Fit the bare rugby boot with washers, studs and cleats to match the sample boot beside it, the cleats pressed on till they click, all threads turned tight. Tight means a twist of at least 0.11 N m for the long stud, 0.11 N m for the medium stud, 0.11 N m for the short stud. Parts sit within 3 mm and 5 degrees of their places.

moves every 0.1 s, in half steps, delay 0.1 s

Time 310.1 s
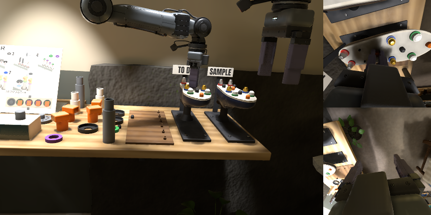C516 R564521383500600500507500400094e480478350 L536549490499600500469500405013e450485464

hold
L500516500
L500512500
L500506500
L500500500
hold
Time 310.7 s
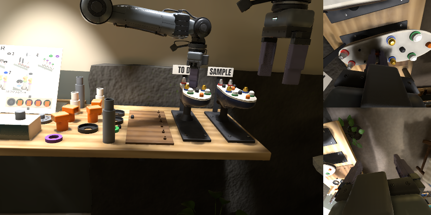C516 R564521383500600500507500400094e480478350 L536549490499600500469500405013e450486464

hold
hold
hold
hold
L500498500
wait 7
L500500500500498500510
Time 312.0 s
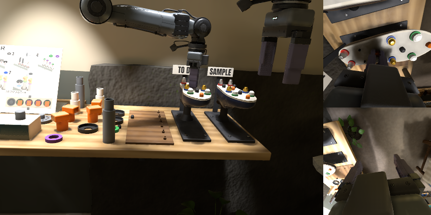C516 R564521383500600500507500400094e480478350 L536549490500600500469500405012e450485464

L500500500500498500507
hold
hold
hold
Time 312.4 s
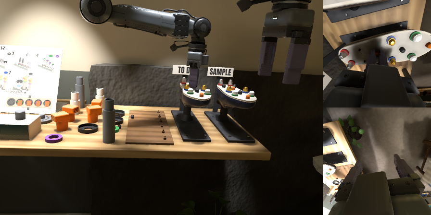C516 R564521383500600500507500400094e480478350 L536549490500600500470500405012e450485464

hold
L500498500
L500486500
L496472501
L479464504
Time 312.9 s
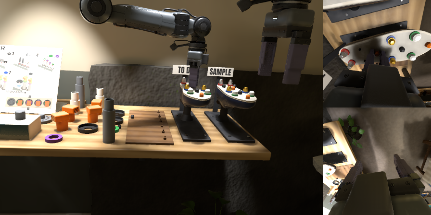C516 R564521383500600500507500400094e480478350 L536547490500600500470500405019e450485464

L456466507500500500503
L432492511
L414522515
L407542517
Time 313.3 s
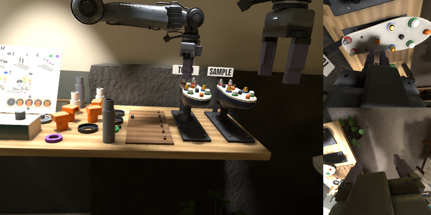C516 R564521383500600500507500400094e480478350 L527542492500600500470500405019e442486462

L409552517
L412558517
L412560517
L411560515
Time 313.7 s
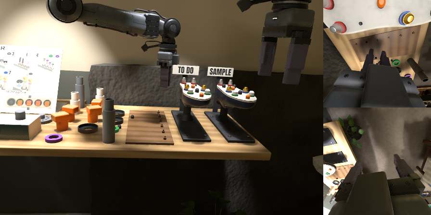C516 R564521383500600500507500400094e480478350 L507552496500600500470500405022e427486455

L414560515
L418562517e472490469
L424562514e480492474
L441558508e484496490
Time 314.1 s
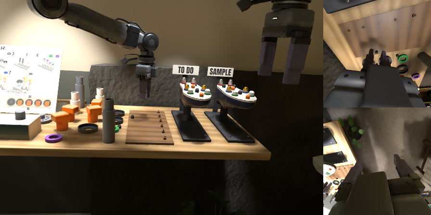C516 R564521383500600500507500400094e480478350 L488566500500600500470500405022e418484449

L458550508
L480536506
L496522501
L501510499
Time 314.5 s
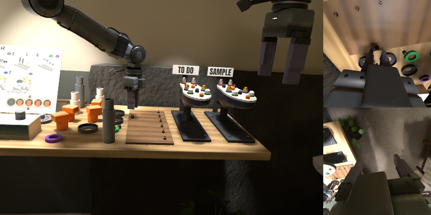C516 R564521383500600500507500400094e480478350 L478577501500600500470500405022e416483448

hold
L500500500
hold
hold
hold
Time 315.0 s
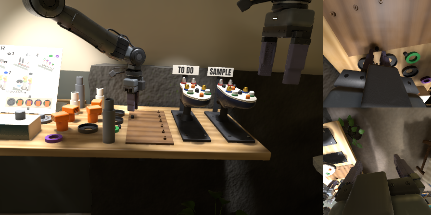C516 R564521383500600500507500400094e480478350 L478579501500600500470500405022e416484448

hold
L501510501
L501520501
L501524501
L500526500499502499500
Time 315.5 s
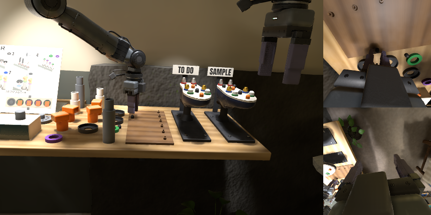C516 R564521383500600500507500400094e480478350 L478581501500600500470500405022e417484449

L500524500
L499518501500500500500
L500512500
hold
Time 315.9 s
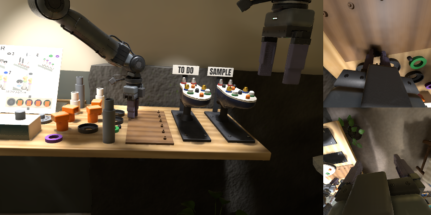C516 R564521383500600500507500400094e480478350 L478586502500600500469500405022e419485451

L500502500
L500502500500500500477
L500500500
hold
hold
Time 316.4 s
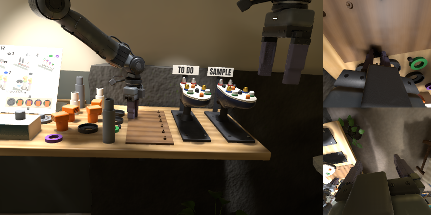C516 R564521383500600500507500400094e480478350 L478587501500600500469500405022e419485452

hold
hold
hold
hold
L501486501
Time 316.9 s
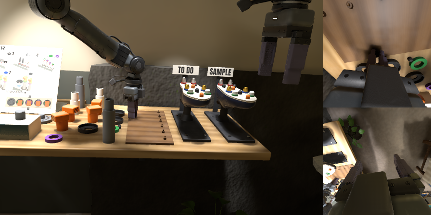C516 R564521383500600500507500400094e480478350 L478587501500600500469500405013e419485452

L507470501
L528450500
L552434499
L571428500
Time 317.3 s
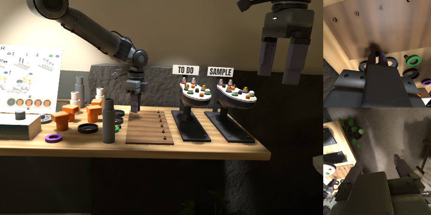C516 R564521383500600500507500400094e480478350 L482578502500600500469500405013e419484450

L579430503
L582432503
L586434502
L588434500
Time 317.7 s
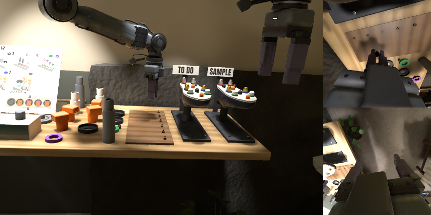C516 R564521383500600500507500400094e480478350 L500563502500600500469500405013e425486453

L586434502
L586436502
L586440502
L589444502
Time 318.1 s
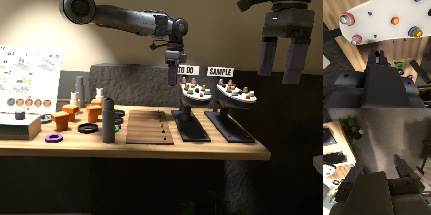C516 R564521383500600500507500400094e480478350 L519548502500600500469500405013e437487460

L588454500
L578474502
L562494500
L537508500
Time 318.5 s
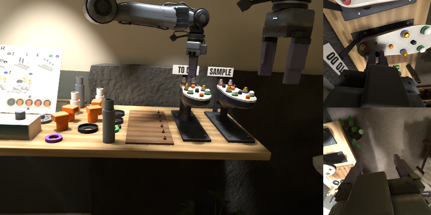C516 R564521383500600500507500400094e480478350 L536540502500600500469500405013e453485467

L514514500
L503510500
L500504500
hold
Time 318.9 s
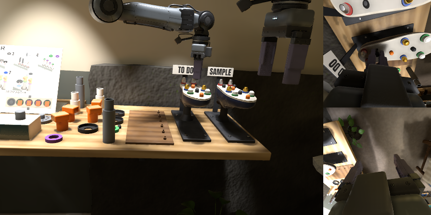C516 R564521383500600500507500400094e480478350 L541542502500600500469500405013e457484468

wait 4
L500502500
L500506500
L500508500
L500510500
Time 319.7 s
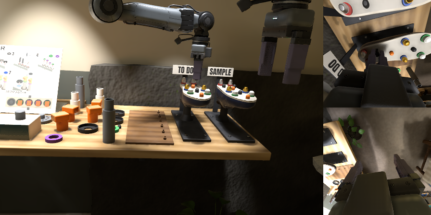C516 R564521383500600500507500400094e480478350 L541543502500600500469500405013e457484468

L500510500
L500508500
L500508500
L500510500
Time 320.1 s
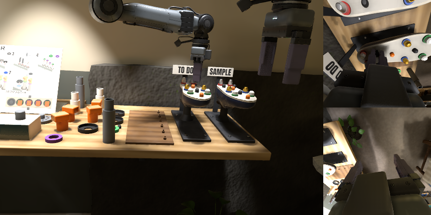C516 R564521383500600500507500400094e480478350 L541545502500600500469500405013e457484468

L500510500
L500510500
L500508500
L500508500
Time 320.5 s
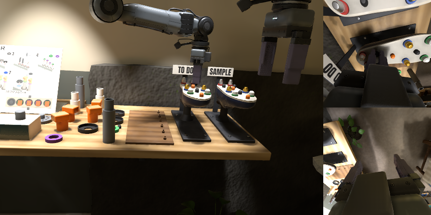C516 R564521383500600500507500400094e480478350 L541547502500600500469500405013e457484468

L500508500
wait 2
L500504500
L500508500
L500512500
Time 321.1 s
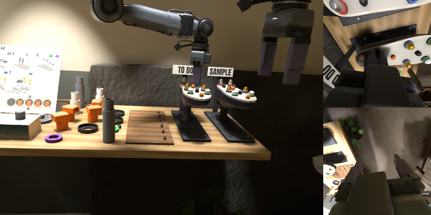C516 R564521383500600500507500400094e480478350 L541548502500600500469500405013e457484468

L500516500
L500520500
L500522500501500499500
hold
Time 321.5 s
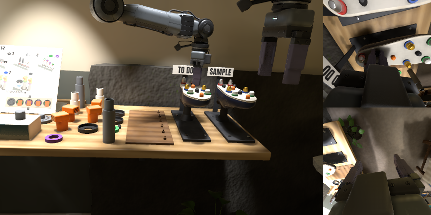C516 R564521383500600500507500400094e480478350 L541549502500600499469499405013e458483468

hold
hold
L500516500
L500510500
L500504500
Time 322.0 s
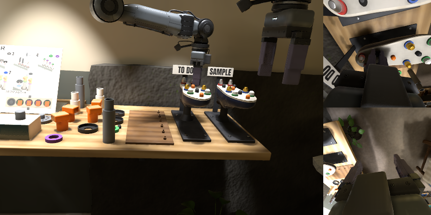C516 R564522383500600500507500400094e480478350 L541549502500600500469500405013e458484468

L500500500
hold
L500498500
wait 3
L500500500
L500502500500500500510
L500502500500500500507
